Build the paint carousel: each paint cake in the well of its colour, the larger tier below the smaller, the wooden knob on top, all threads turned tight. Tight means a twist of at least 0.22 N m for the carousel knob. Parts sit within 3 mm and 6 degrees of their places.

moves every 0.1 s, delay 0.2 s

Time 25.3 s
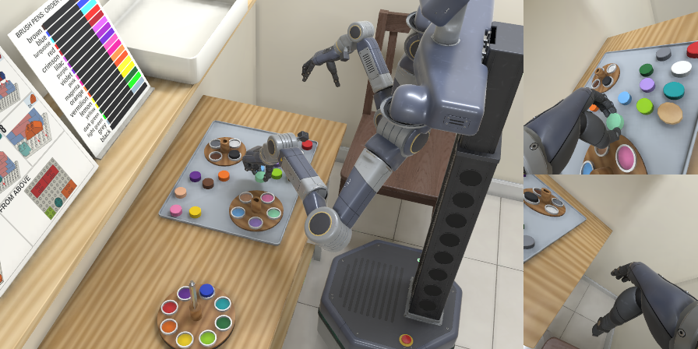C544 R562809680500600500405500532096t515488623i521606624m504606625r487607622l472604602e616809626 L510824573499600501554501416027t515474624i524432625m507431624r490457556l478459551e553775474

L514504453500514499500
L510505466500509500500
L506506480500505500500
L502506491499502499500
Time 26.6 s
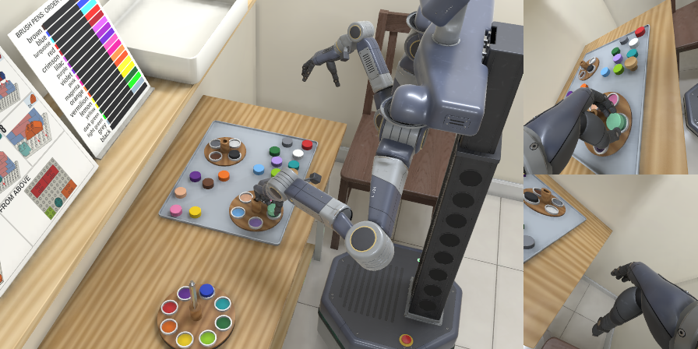C544 R562810680500600500405500532096t515488623i521606624m504606625r487607622l472604602e616809626 L517828548500600500532500405027t515474624i524432625m507431624r490457556l478459551e568766460

hold
hold
L501502500
L502505501
L502506501
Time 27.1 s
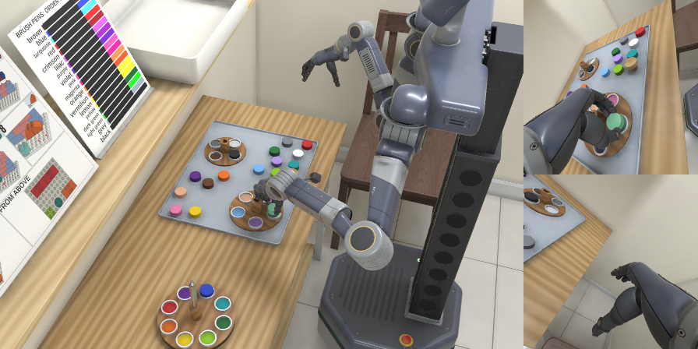C544 R562810680500600500405500532096t515488623i521606624m504606625r487607622l472604602e616809626 L518828548500600500532500405027t515474624i524432625m507431624r490457556l478459551e568766460

L501505500
L501503500
hold
L501500500
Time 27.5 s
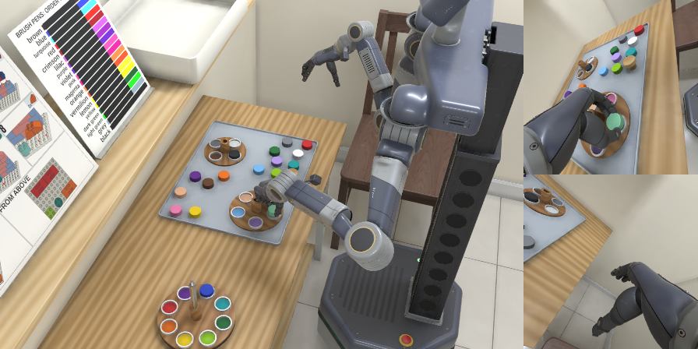C544 R562810680500600500405500532096t515488623i521606624m504606625r487607622l472604602e616809626 L518830548500600500532500405027t515474624i524432625m507431624r490457556l478459551e568768461

hold
Lt501492498i499505499m500504499
L501500500t500497500i500502500m500501500
L501501500t500501500i500499500m500499500
L501501500t500502500i500498500m500498500
L501499501t500503500i500496500m500497500
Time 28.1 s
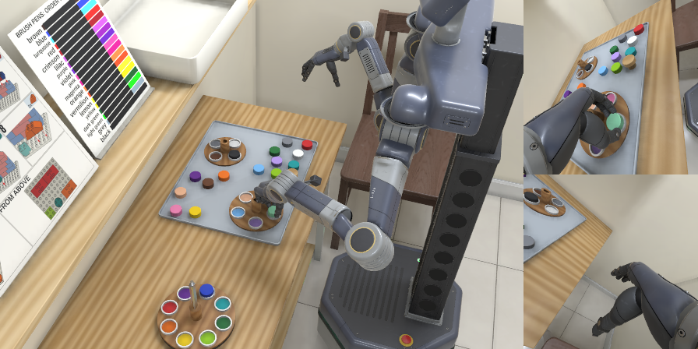C544 R562810680500600500405500532096t515488623i521606624m504606625r487607622l472604602e616809626 L518831548500600500532500405028t515475624i524432625m507431625r490457556l478459551e569768461

L501493503t500504500i500496500m500496500
L501486508500499501500t500509500i500491500m500492500r500502504l500500503
L501483522500496501500i500492500m500492500r500501503l500501503
L502483537500494500500t500506500r500502507l501502506
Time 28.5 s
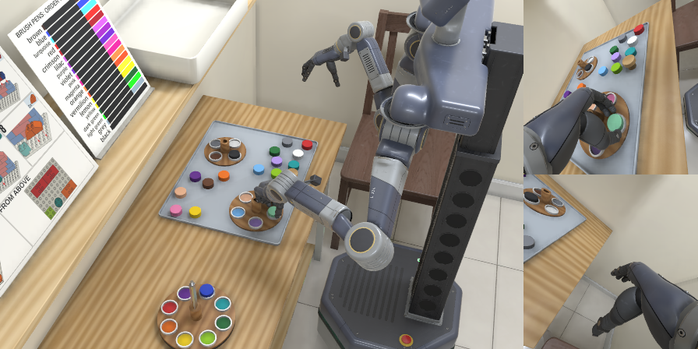C544 R562810680500600500405500532096t515488623i521606624m504606625r487607622l472604602e616809626 L518830549500600500532500405035t515478624i524428625m507428625r490457556l478459551e568768461

L502488546500492500500l500501503
L501494550500491500500r500500504l500500503
L502497551501491500500r500500502l500500502
L502499551501492501500r500500502e472519541
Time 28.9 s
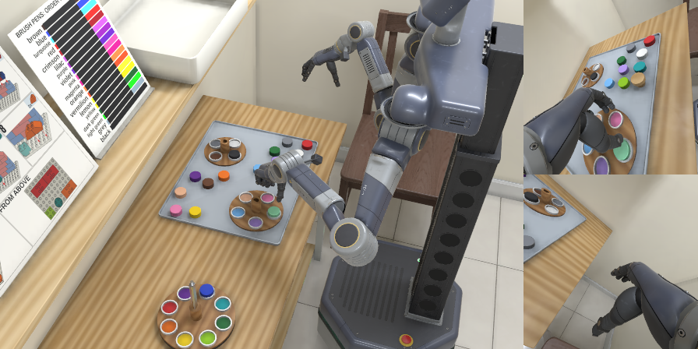C544 R562810680500600500405500532096t515488623i521606624m504606625r487607622l472604602e616809626 L518823563500600500540500408051t515486624i524420625m507420625r490460563l479460556e559771468

L502499550500492501500e473516545
L502499550500491500500l500500501e475515549
L502500551500491500500r500500501e478512551
L502501551500492501500e481508551
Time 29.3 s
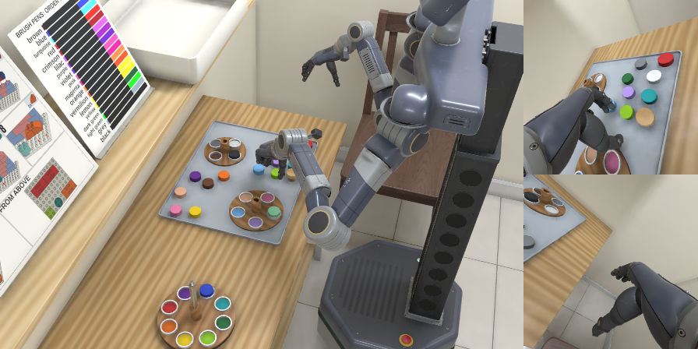C544 R562809680500600500405500532096t515488623i521606624m504606625r487607622l472604602e616809626 L519823586500600500551500414052t515487624i524420625m507420625r490459565l478460558e546779486

L503503549501492501500e485504550
L503505544501492500500e489502546
L502507531500495500500l501501501
L501509517500498501500
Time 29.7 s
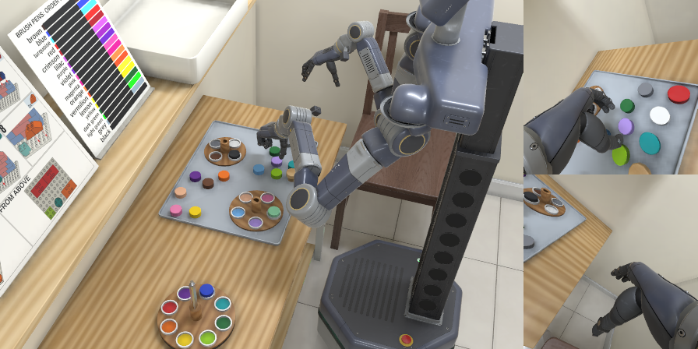C544 R562810680500600500405500532096t515488623i521606624m504606625r487607622l472604602e616809626 L520824611500600500563500422052t515487624i524420625m507420625r490460566l478460559e537783514

L500507507
L501505501
L501502499501500500500
hold
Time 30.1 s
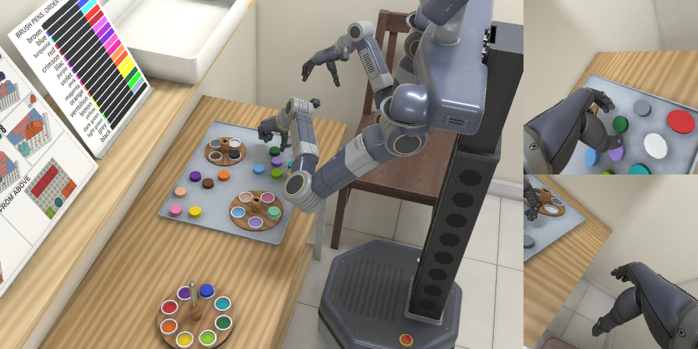C544 R562810681500600500405500532096t515488623i521606624m504606625r487607622l472604602e616809626 L520827618500600499566500425052t515487624i524420625m507420625r490460566l479461560e537784519

hold
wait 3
L501499498
hold
hold
